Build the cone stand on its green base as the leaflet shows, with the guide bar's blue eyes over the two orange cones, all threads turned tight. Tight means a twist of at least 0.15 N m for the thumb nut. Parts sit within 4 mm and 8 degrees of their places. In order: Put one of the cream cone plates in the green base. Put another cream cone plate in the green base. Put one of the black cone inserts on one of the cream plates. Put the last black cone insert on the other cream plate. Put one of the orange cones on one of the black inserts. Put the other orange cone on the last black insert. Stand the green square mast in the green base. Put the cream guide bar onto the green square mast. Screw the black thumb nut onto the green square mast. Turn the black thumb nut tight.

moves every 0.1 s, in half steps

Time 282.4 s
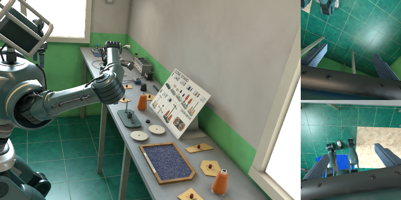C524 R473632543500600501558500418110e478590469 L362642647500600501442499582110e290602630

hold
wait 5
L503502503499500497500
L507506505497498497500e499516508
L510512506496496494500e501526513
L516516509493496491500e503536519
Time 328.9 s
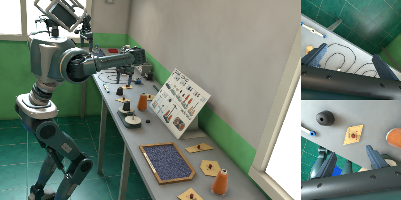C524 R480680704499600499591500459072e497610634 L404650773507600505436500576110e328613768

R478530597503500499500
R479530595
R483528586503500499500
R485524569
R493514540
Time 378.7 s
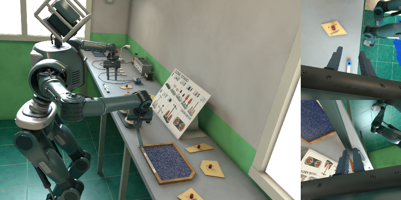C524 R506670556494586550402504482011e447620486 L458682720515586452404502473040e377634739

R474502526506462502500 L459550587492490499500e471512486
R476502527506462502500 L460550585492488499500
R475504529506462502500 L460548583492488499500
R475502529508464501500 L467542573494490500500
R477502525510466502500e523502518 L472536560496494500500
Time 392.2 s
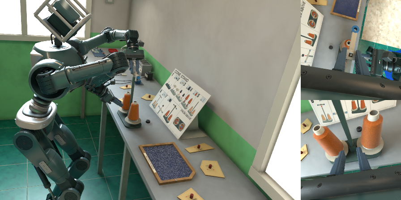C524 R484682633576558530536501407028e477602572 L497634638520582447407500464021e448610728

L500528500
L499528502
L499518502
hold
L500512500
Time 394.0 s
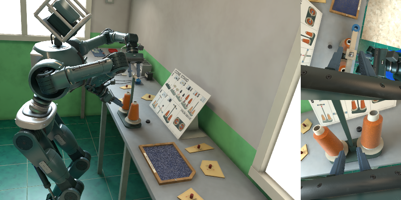C524 R484682633576558530536501407028e477601572 L497640638520582446407499464038e447612729

R518470438497508518500 L502432501
R525460415497510525500 L503410497
R526458409496510526500 L501408498e507458481
R524456408496510526500 L500412500e506458481
R524454408496512526500 L500426500e505466483
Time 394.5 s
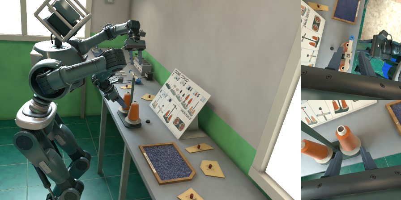C524 R489672613565572522528504404044e474589543 L497619638520582446407499464038e449603725

R525456406494512526500 L501458498
R526454407494512526500
R526456409494512526500
R526454409495514524500
R526454409493514523500e444498424
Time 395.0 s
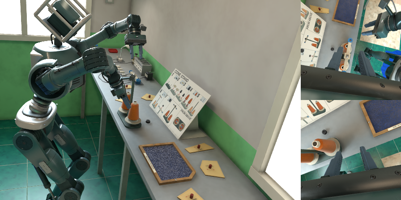C524 R496660589549586513517506402044e458583514 L497613638520582446407499464038e449601724

R526454407492514525500e449502434
R525454406492514525500e455508445
R523456410492512525500e464512455
R521460420492512520500e473510470
R517468436491510516500e483506483
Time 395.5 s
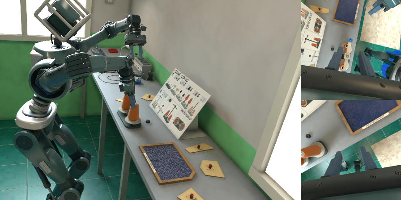C524 R501649566530595504504502400044e447585500 L497614638520582446407499464038e449601724

R509482462494506509500e492502493
R503494486
hold
hold
hold
hold
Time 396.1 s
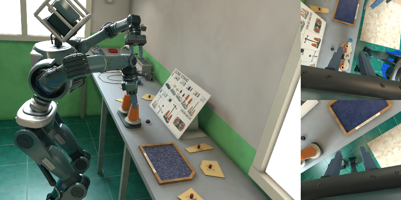C524 R502646561526596501502500400044e446586499 L497613638520582446407499464038e449601724

B501501504
B505501516
B511502534
R502500501499500502500 B516503551
B519505561
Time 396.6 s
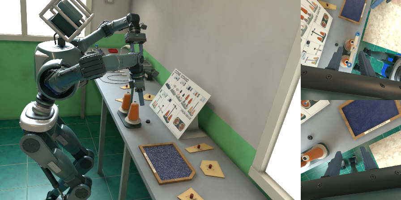C524 R510646571526597503510500401044e459586505 L498613647525582448410499456038e443601729

B521505567
R499500502 B521505569
B520505564
B516504553
B512503538
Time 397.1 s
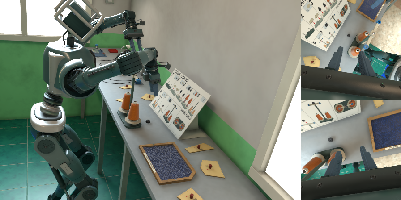C524 R525646603524597508533500405044e491585527 L496614674536582455423499437038e424601741

L498498499 B506501520
hold
hold
hold
hold
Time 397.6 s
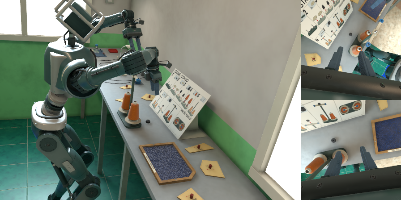C524 R527646607524597509536500407044e496586530 L495613678537582456425499434038e421601742

hold
hold
R499498502500502500500
R500482522500512504500
R500468543503524510500
R497474566504532512500
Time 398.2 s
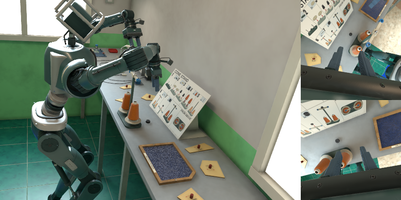C524 R527642613521598508525503403044e497583535 L495613678537582456425499434038e421601742

R497490578501534513500
R498508585501534513500e519480598
R499520584502534512500
R498540570502534512500
R497560557500532511500
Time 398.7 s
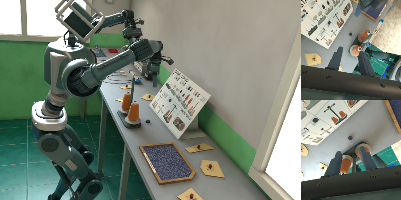C524 R526646632512599504497505400044e502580558 L495613678537582456425499434038e421601742

R497576535500532511500
R496584522500534511500e519528540
R496586509500534511500e517528533
R497588503498532510500
R498592499497526507500
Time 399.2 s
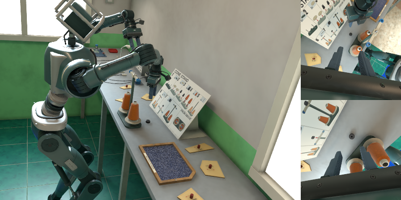C524 R525669638502600500465501406044e507587569 L495613678537582456425499434038e421601742

R499598497498516506500e526554517
R498602499499508502500e528564511
R498598499
R497586501502500501500e521562506
R499570502e517556505
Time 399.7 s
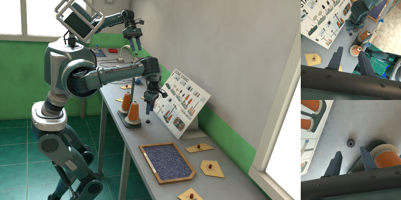C524 R525694638499600500460500409044e513603573 L495613678537582456425499434038e421601742

R500544500e510534502
Re503510503
hold
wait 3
R501500498
hold
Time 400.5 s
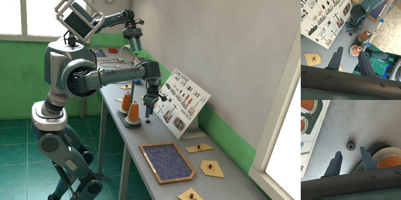C524 R525698638500600500460500409044e514607573 L495613678537582456425499434038e421601742

hold
hold
R498524499
R497548501
R497554501
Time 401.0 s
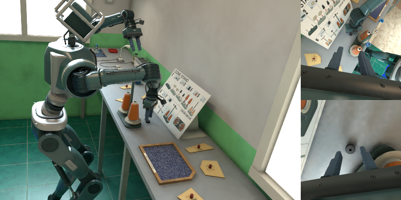C524 R525703638500600500460500408044e515610574 L495613678537582456425499434038e421601742

R499542502501500498500e505532509
R500524500e504522501
Re502510501
hold
hold
R500500500500500500460
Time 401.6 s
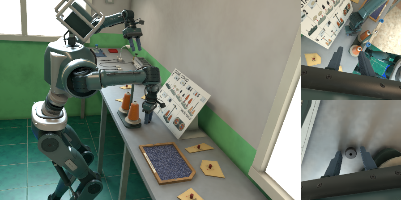C524 R525708638500600500460500409044e516614575 L495613678537582456425499434038e421601742

R500500500500500500460
R500500500500500500460
R500500500500500500467
hold
hold
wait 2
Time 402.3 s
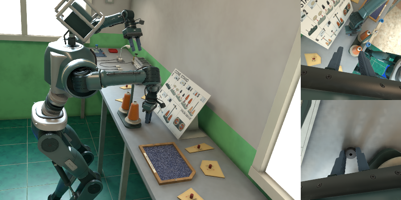C524 R525708638500600500460500409025e516614575 L495613678537582456425499434038e421601742

R500460500 L490500524
R500420500500504500500 L481500548
R502392501500514500500 L474498565
R500388500499522502500 L473498567
R503384499499528502500 L477500562
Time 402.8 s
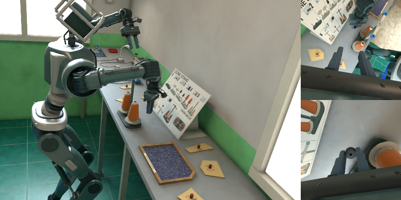C524 R525689638500600500452501412025e514604570 L491613690537582456425499434038e413605746

R500384500500528500500e478438485 L480502550
R500386500498528499500 L488500530
R502388501498528499500
R502386501499528502500
R502386501500528500500
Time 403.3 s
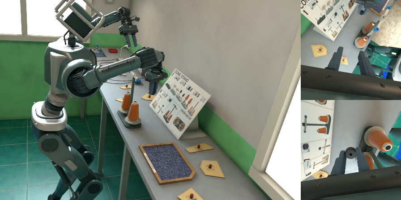C524 R525662638500600500433500426025e508589566 L488613697537582456425499434038e409607747

R499384502500528500500e470450499
R497386503500526500500e469450503
R486388503500526500500e468452504
R469396503500528500500e466454504
R438426505500528500500e464458499
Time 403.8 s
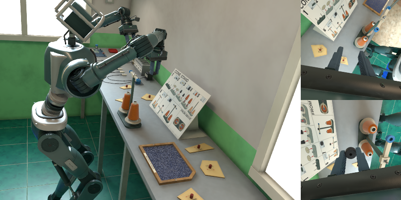C524 R522629638500600501416500446025e500577566 L488613697537582456425499434038e409607747

R415458507499526502500e465462495
R421502505499524502500
R443528503499520502500
R470528501499512502500
hold
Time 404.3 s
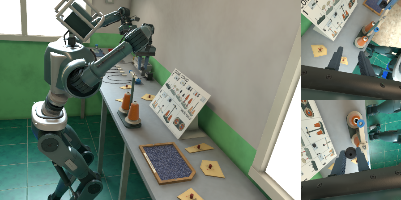C524 R506628639500600500407500463025e495571565 L488613697537582456425499434038e409607747

hold
hold
R475502497501500498500
R451504493
R451508493
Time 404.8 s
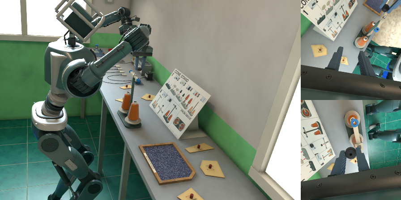C524 R500629639500600501407501464025e493570564 L488613697537582456425499434038e409607747

R471512497
R487520499
R496522500
R498524499e502502501
R501522498
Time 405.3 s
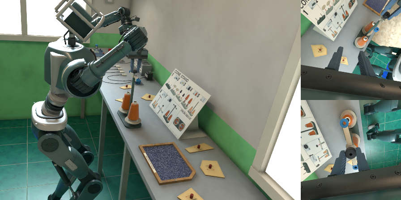C524 R496633639500600501407500463025e494570564 L488613697537582456425499434038e409607747

R500514500
hold
hold
R500504500500546500500
R501504498500590500500e470472505
